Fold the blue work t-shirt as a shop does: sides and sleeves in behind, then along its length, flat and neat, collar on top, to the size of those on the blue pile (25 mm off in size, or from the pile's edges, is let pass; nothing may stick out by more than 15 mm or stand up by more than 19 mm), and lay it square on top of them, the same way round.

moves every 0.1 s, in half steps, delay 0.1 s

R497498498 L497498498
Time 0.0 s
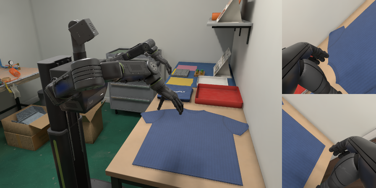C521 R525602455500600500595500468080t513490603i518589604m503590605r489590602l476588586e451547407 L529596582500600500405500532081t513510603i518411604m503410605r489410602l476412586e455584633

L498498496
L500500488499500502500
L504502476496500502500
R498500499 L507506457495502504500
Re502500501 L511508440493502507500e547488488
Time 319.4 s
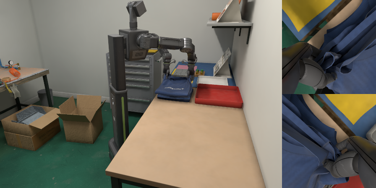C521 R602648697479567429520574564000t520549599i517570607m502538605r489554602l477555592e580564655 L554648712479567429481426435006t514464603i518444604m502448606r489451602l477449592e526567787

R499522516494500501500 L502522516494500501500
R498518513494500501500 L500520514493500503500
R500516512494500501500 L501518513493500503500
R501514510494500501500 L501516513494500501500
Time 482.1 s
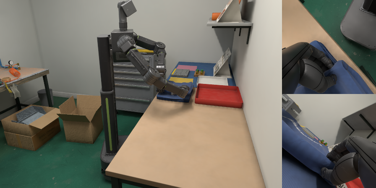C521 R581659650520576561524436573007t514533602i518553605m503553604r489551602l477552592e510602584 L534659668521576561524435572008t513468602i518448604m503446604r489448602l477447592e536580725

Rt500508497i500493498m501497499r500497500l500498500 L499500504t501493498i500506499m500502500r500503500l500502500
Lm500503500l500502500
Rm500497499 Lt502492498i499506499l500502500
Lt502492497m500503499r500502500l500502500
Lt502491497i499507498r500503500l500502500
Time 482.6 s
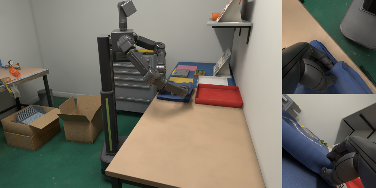C521 R581659650520576561524436573006t514533603i518552605m503552604r489550603l477550592e511602584 L534659669521576561524435572006t512467603i518450605m503448605r489450602l477449592e536580725

Rt500509497l500499500 Li500507498
Ri499493498
Rr501498499 Lm501503500l500501500
Lt502490497
hold
Rr500498500 Li500507498r501502499l500501500
Lt502489496m500503499
Li499508498r500503500l500501500
hold
Lm500503499l500501500
Lt502488496
Li500508497m500503499
hold
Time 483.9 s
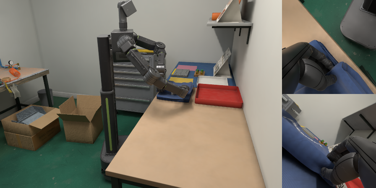C521 R581659650520576561524436573006t514533603i517552605m503552604r489549603l477549592e511602584 L534659669521576561524435572005t512468604i518451605m504450605r489453603l476453592e536580725

Lr501502499l500501500
hold
Lm500504498
hold
Lr500502499
Lm500503499
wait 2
R499498502 L498500499
R499498497 L498498496
R497498493 L498498492
R498498489 L498498489
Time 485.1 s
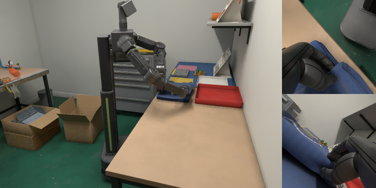C521 R581659650520576561524436573006t514533603i517552605m503552604r489549603l477549592e511602584 L534659668521576561524435572004t512468604i518451605m503451605r489454603l476454592e536580725

R497498486i500492498 L497498486
R498498484 L498498484e494512487
R498498484m501497499 L498498482e492518490
R498498484 L498498482e491522489
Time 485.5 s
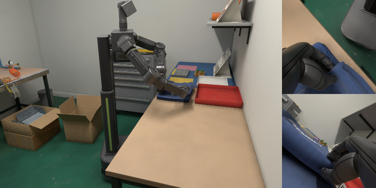C521 R581659648520576561524435572006t514533603i517552605m503552605r489549603l477549592e510602583 L534659666521576561524435572004t512468604i518451605m503451605r489454603l476454592e535580723

R498496482r500497499l500499500 L496498481e489522491
R498496482 L497498483e491520489
R497496483 L497496483e491520489
R497498486 L497498483e489520491
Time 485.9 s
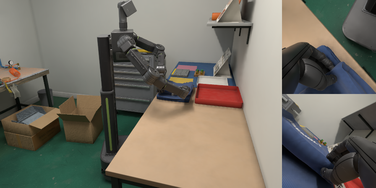C521 R581659645520576561524436573006t514533603i517552605m504551605r489549603l476548592e510601582 L534659662521576561524435572004t512468604i518451605m503451605r489454603l476454592e534584721

R498498489t500510496 L497498486e489520491
R498498489 L496498488e490518493
L498498492e492514495
R498496496 L498498496
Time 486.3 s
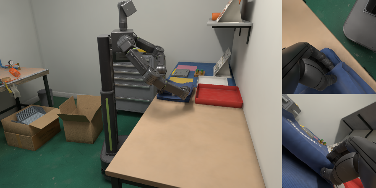C521 R581659642520576561524436573006t514533603i517552605m504551605r489549603l476548592e509601581 L534659660521576561524435572004t512468604i518451605m503451605r489454603l476454592e532587720

hold
Rm500497499
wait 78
R498498499 L497498498
R498498496 L497498493e493512496
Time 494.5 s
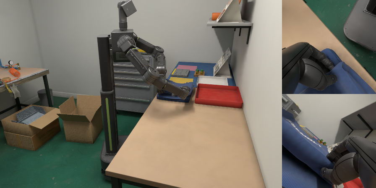C521 R581658642520576561524435573006t514533603i517552605m504551605r489549603l476548592e509601581 L534659659521576561524435572004t512468604i518451605m503451605r489454603l476454592e532588719

R498498492 L497500491e491516492
R498500489 L498500489e489518491
R498500489 L496500488
R497500486 L497498486
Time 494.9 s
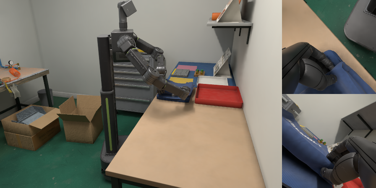C521 R581659641520576561524435573006t514533603i517552605m504551605r489549603l476548592e509601581 L533659658521576561524435572004t512468604i518451605m503451605r489454603l476454592e531590718

R497498486 L498500484
R497498486 L497500483
R497498486 L495500485
R498498489 L497500486
